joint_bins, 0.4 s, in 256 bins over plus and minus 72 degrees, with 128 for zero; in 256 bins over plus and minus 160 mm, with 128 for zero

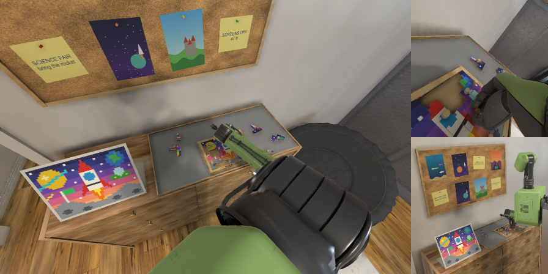R joints -5 37 102 -103 101, 357 -467 41, 0 -2 -100, -16 -99 2, 10, tips 15 35 124, 24 60 126, 7 60 125, -10 40 64. Torso joints 915. Base. Head -40 52. Camera 108 -49 713, 47 -39 -79, -64 -77 0

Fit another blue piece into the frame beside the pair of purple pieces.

144 131 110 127 122 45 128 125 128 128 131 128 128 130 128 128 128 129 128 128 128 128 128 128
